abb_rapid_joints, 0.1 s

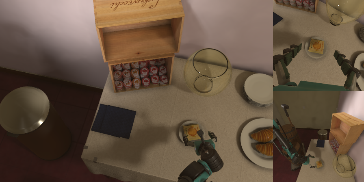R joints -23 22 128 -142 -68 -64, 773 361 924, 13 67 -73, 98 -18 0, 110. Camera 391 -40 2408, 10 44 -89, 95 -29 -3
MoveAbsJ [-23.5,21.8,127.7,-142.3,-67.5,-64.1], vmax, fine, tool0;
g_MoveTo 110.3;

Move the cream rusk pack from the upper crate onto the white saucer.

Stop;
